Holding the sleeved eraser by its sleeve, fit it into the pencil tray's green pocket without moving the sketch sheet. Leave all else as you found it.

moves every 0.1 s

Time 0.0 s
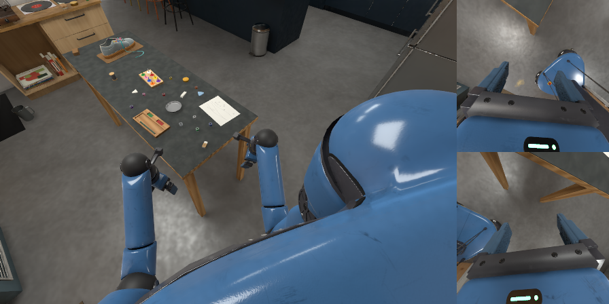C556 R518685369481593532527474593094e537654274 L434678328503599516592503461094e442649245

hold
B501501499
B504505497
B507511494
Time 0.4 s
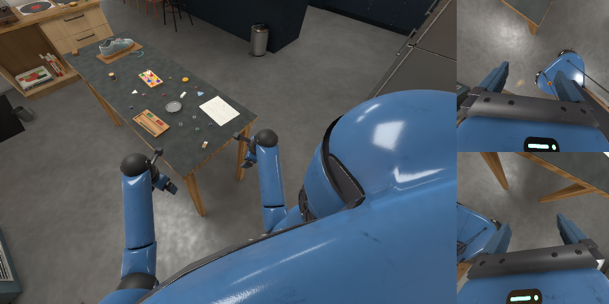C556 R517685369480593532527474593094e536654274 L434678328503599516592504461094e442649244

B511516490
B514521487
B518526484
B521530481
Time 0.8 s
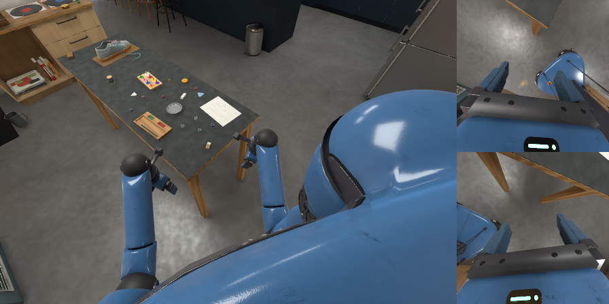C556 R518685369480593532527474593094e537654274 L434678328503599516592503461094e442649245

B525534478
B527538476
B530542473
B533545471
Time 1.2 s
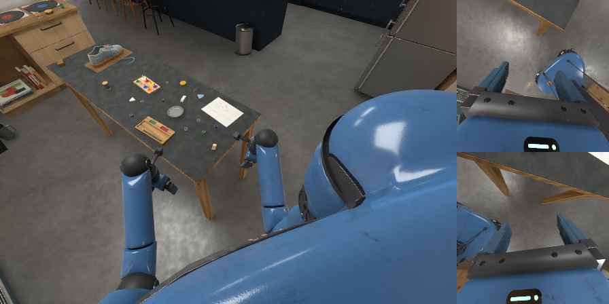C556 R518685369480593532527474593094e539654274 L434678328503599516592503461094e445649244

B535549469
B537551467
B539553466
B540555465
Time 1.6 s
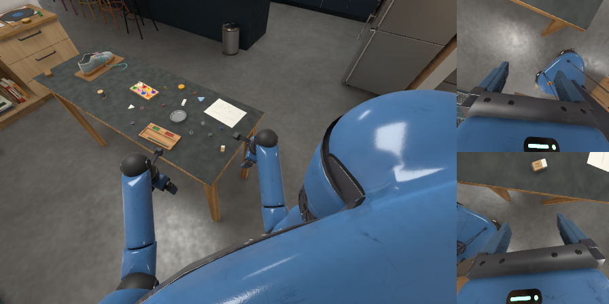C556 R518685369480593532527474593094e540654275 L434678328503599516592503461094e446649244

B541556464
B542557463
B542558463
B542558463
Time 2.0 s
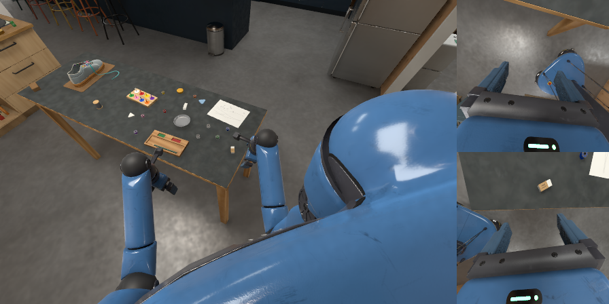C556 R518685369481593532527474593094e540654275 L434678328503599516592503461094e446649244

B542557463
B541556464
B540555465
B539553466
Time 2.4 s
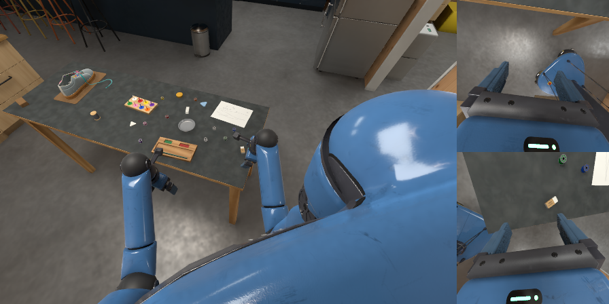C556 R518685369481593532527474593094e540654274 L435678328503599516592503461094e446649244

B537551467
B535549469
B532545471
B530542474
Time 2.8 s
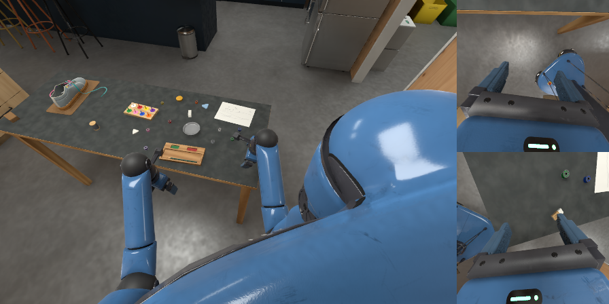C556 R518685369481593532527474593094e540654274 L435678328504599516592503461094e446649244

B527538476
B524534478
R501500500 B521530481
B518526484
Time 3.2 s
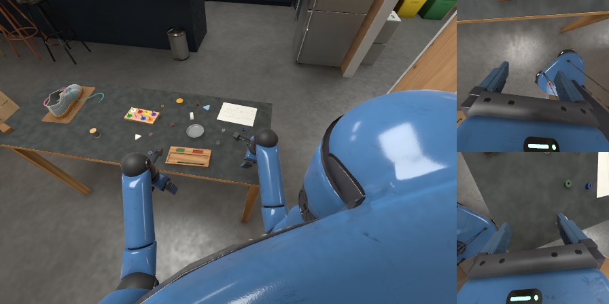C556 R518685369481593532527474593094e539654274 L435678328504599516592503461094e445649244

B514520487
B511515490
B507510493
B504505497
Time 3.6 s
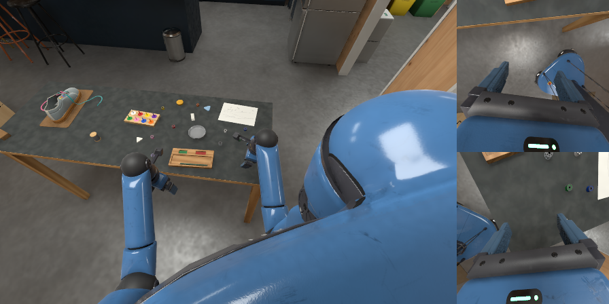C556 R518685369481593532527474593094e538654274 L435678328504599516592503461094e443648244

hold
hold
hold
hold
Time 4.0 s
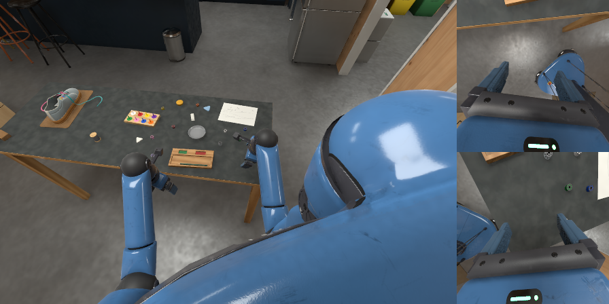C556 R518685369480593532527474593094e537654274 L434678328503599516592503461094e442649245

hold
R504499503500506503460
R509499507501512506460
R513500510501515507460
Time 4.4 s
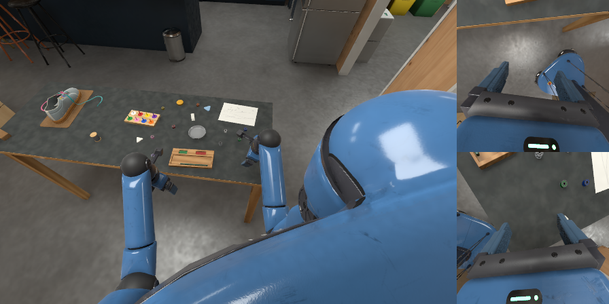C556 R521684371479591535539475589093e537654274 L435678328503599516592503461094e443649245

R515500511500516508500
R516500512501516508460
R516500513501515507471
R515501513501515507500
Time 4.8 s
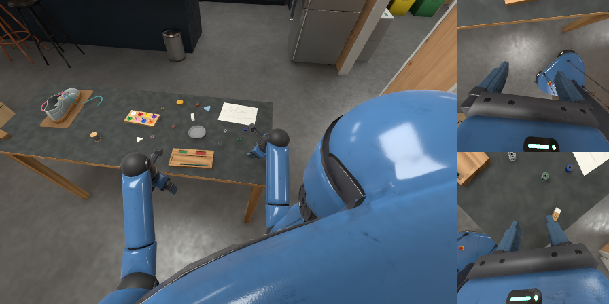C556 R527685376477589541562481576052e537654275 L434678328503599516592503461094e442649245

R515502513501516507500
R516504512501516508500
R515505512501516508500
R514506513501516507500
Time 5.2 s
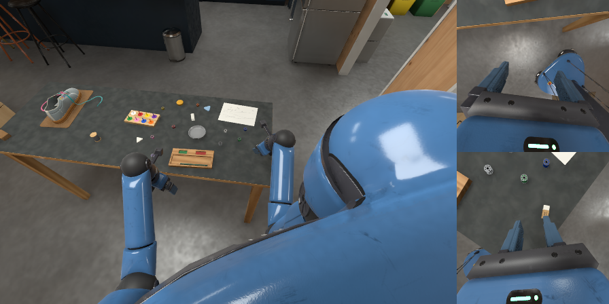C556 R534687382478585547580489558042e538654277 L434678328503599516592503461094e442649245

R512508513501515507500
R509509511501515507500
R506509508501515507500
R502508504501512506500
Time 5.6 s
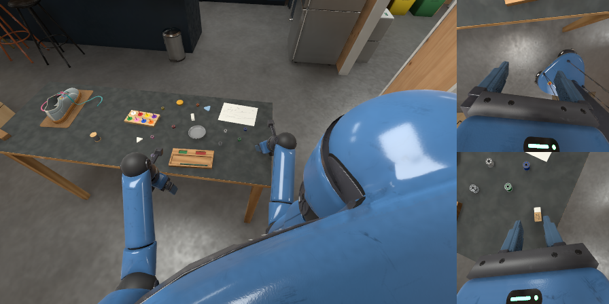C556 R537691386480582553592498539042e538654277 L434678328503599516592503461094e442648244

R500505502500508504500
R500502501500504502500
hold
hold
hold
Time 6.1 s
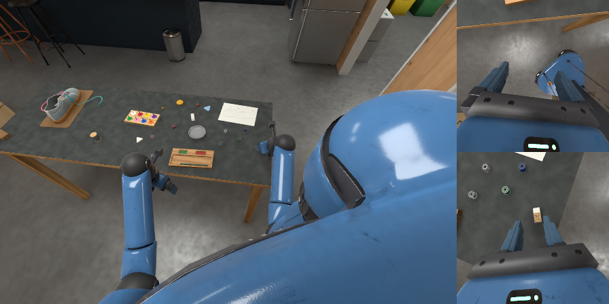C556 R537692387480582554594500534042e538654277 L434678328503599516592503461094e442649245

R501510507500501499500
R502520515
R501522516500501500500
R500519513500501500500
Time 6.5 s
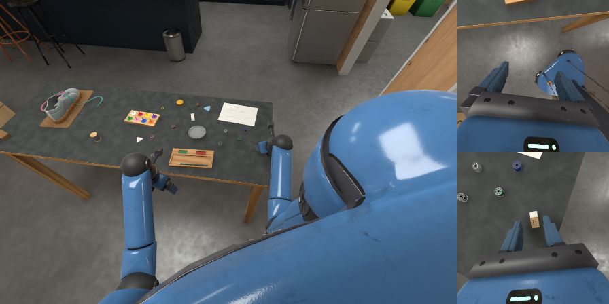C556 R538699392481582554594500533042e538654281 L434678328503599516592503461094e442649245

R499513510
R498508506
R499503502
hold
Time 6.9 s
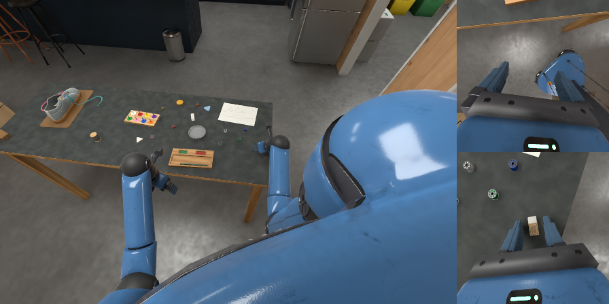C556 R537703395482582554595500532042e539653284 L434678328503599516592503461094e442649245

hold
R500500500
R500500500500501500460
R500500500500501500460
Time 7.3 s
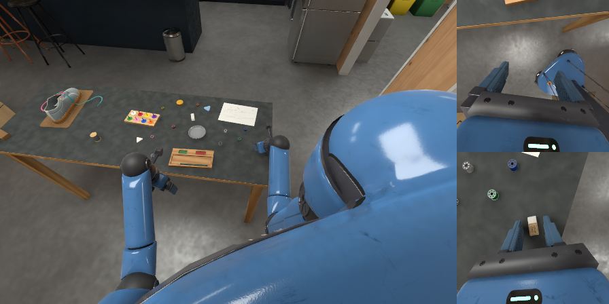C556 R537703395482582554595500532042e538653283 L434678328503599516592503461094e442649244

R500500500500500500460
hold
R500499500500500500461
hold
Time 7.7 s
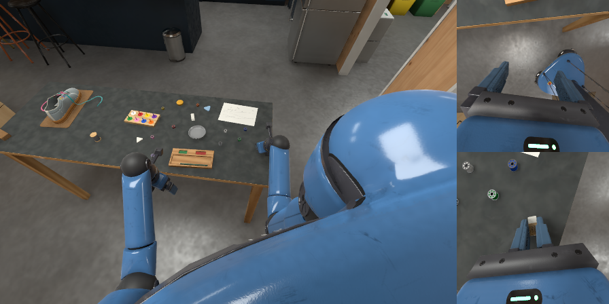C556 R537703395482582554595500532017e538653284 L434678328503599516592503461094e442649245

hold
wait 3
R498492499
R495483499500499500500
R485476498500492500500
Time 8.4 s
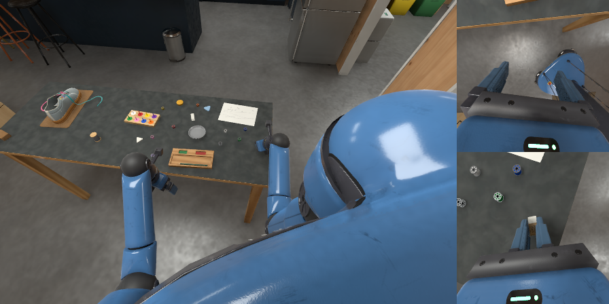C556 R535698394481582554594500534017e538653283 L434678328503599516592503461094e442649244

R474473497500485500500
R462475497500482500500
R454480496500481500500
R450485495500481500500
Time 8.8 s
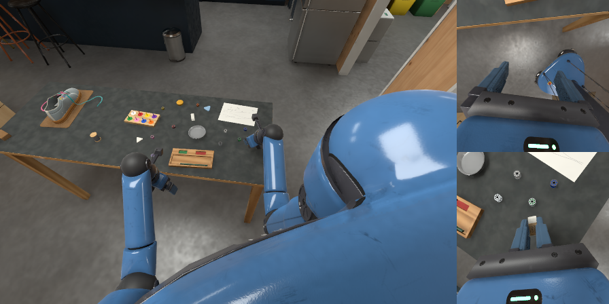C556 R518688393468582547582499558017e537653286 L434678328503599516592503461094e442649245

R449489495500482501500
R448492494499482501500
R448495494499481501500
R449497494500481500500
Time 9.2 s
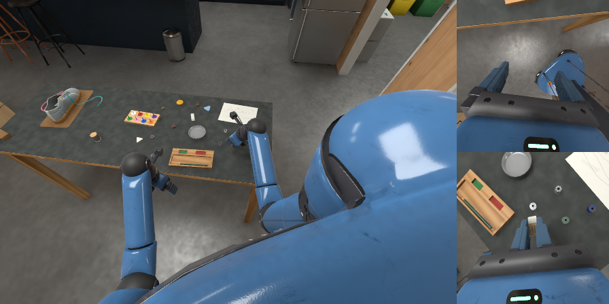C556 R495685390456582536562500578017e534652291 L434678328503599516592503461094e442649245

R449500494500482500500
R449502494500482501500
R448503494500482501500
R449505493500482501500
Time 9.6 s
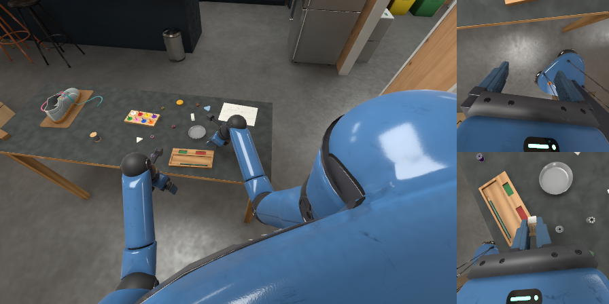C556 R472687387448582522539500592017e529650298 L434678328503599516592503461094e442649245

R452508493500481500500
R459510494500482500500
R468511495500483501500
R480512496500486501500
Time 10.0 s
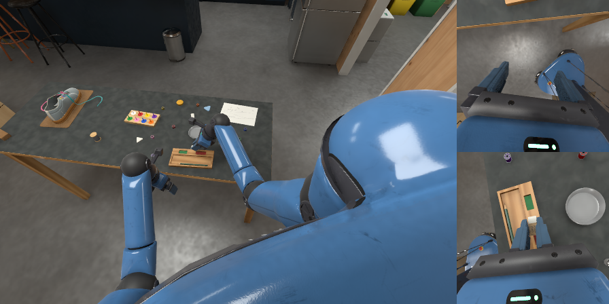C556 R456691385443582507513500599017e522646306 L435678328503599516592503461094e443649244

R489511498500491500500
R496506499500496500500
hold
hold
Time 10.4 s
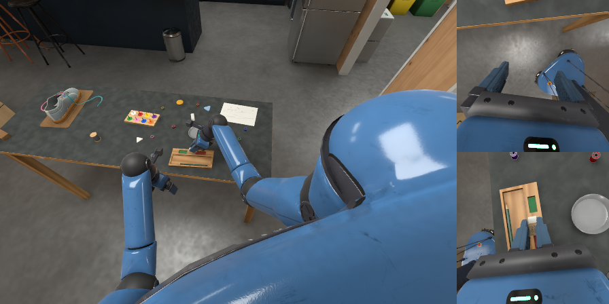C556 R454694384443582504507500600017e520645309 L434678328503599516592503461094e442649245

R500499500500500500500
R498500501
R490500502497500498500
R481501503493500496500
R475502504492500496500
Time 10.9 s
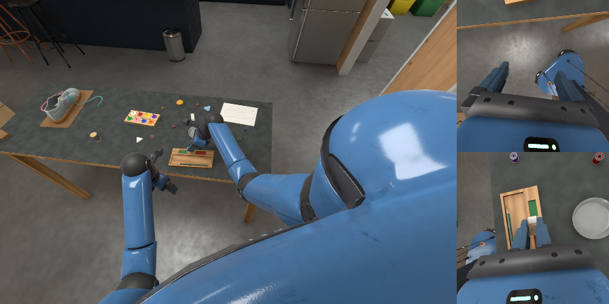C556 R449694385445584500507505600017e517642314 L434678328503599516592503461094e442649245

R475504504492500496500
R481505502493500496500
R488506501495501497500
R494505500496501498500
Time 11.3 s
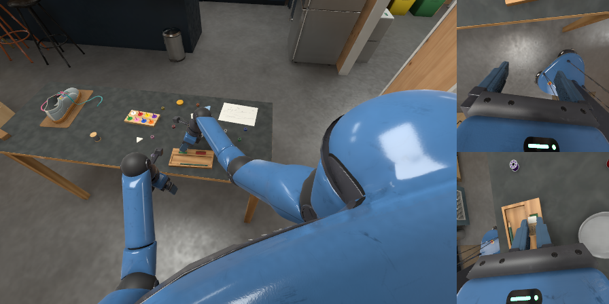C556 R441697386450586491508515599017e509633322 L435678328503599516592503461094e443648244

R498504499497500499500
R499504500
R499505501
R499504501
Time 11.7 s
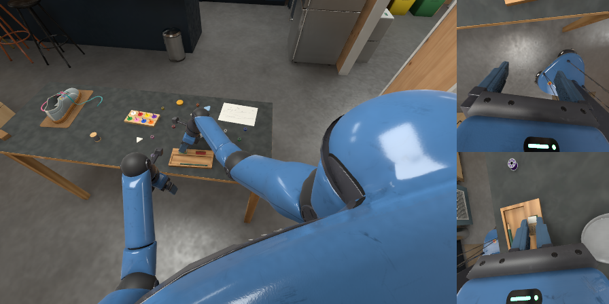C556 R440699386451586489508518598017e507631325 L434678328503599516592503461094e442649245

R499502501
R499501501502500500500
R499501500504500501500
R500502499506499503500
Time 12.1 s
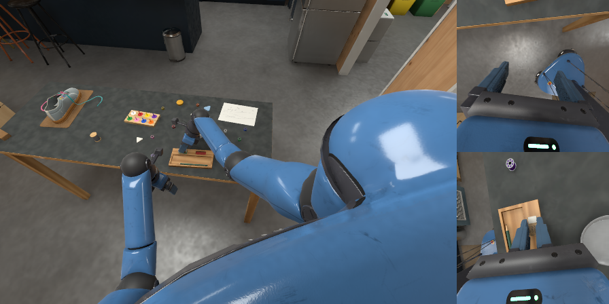C556 R440700387450586491508515599017e508632324 L434678328503599516592503461094e443649244

R501502499509499504500
R501502498509500505500
R501503498507500504500
R501502500505500503500
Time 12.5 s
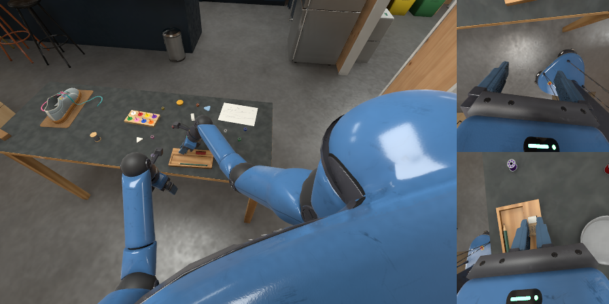C556 R440701386445583501506503600017e511638317 L434678328503599516592503461094e442649245

R501501500503500502500
R500500499502500502500
hold
R500500500500500500500
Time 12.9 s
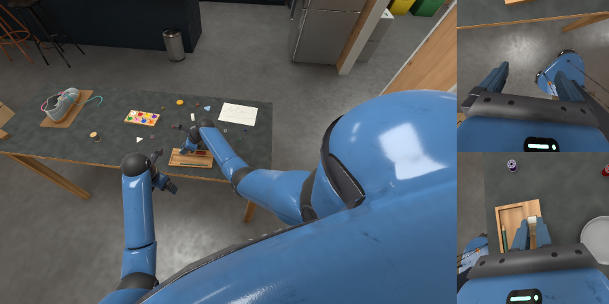C556 R440701386443582504506500600017e513639315 L434678328503599516592503461094e442649244

hold
hold
R500500500500500500512
R500499500
hold
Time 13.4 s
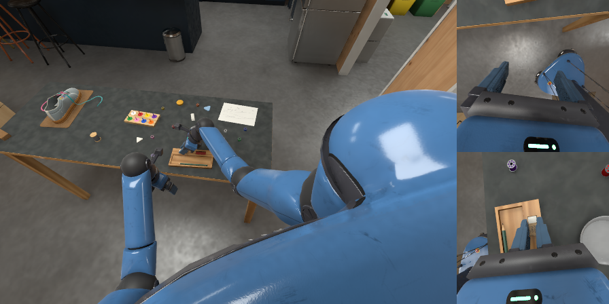C556 R440701386443582504506500600021e513639315 L434678328503599516592503461094e442649245

hold
hold
hold
R500499499
R500498500
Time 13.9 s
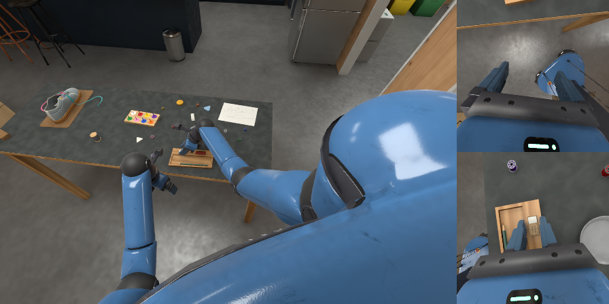C556 R440701386443582504506500600029e513639315 L434678328503599516592503461094e442649245

R500497500
R501493500
R503487499
R509477499
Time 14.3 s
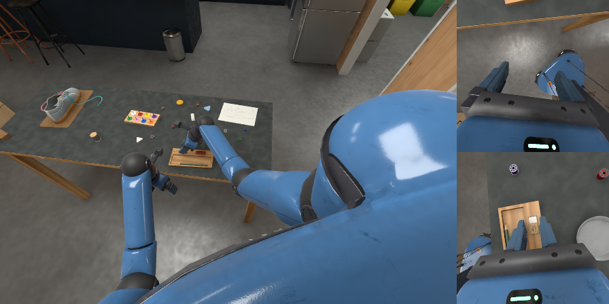C556 R441696386443582504506500600029e513640314 L434678328503599516592503461094e443649244

R515469499
R519466499
R521468498
R520472498
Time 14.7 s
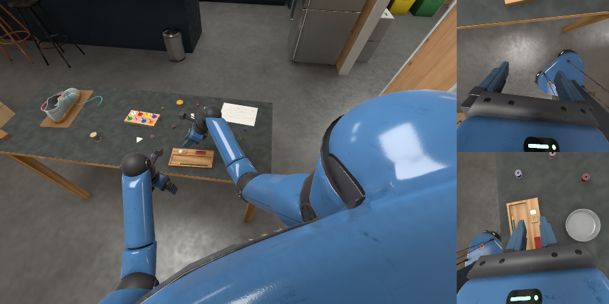C556 R449682385443582504507500600029e517642312 L434678328503599516592503461094e442649245

R516478498
R509488499
R503496500
hold
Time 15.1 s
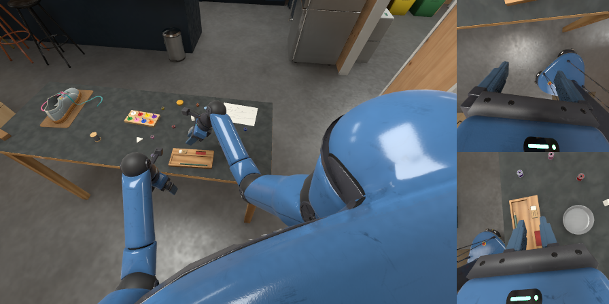C556 R453678385443582504506500600029e519643311 L434678328503599516592503461094e442649245

hold
hold
hold
hold
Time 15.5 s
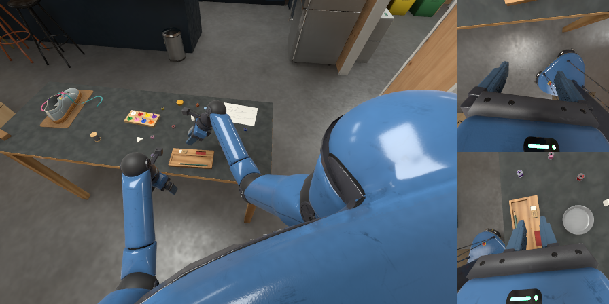C556 R453678385443582504506500600029e519643311 L434678328503599516592503461094e442649245

hold
hold
hold
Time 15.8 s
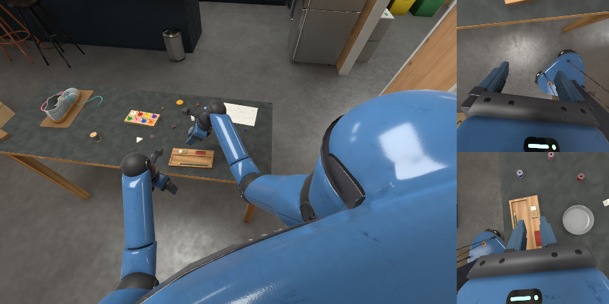C556 R453678385443582504506500600029e519643311 L434678328503599516592503461094e442649245

hold
hold
hold
hold
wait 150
done
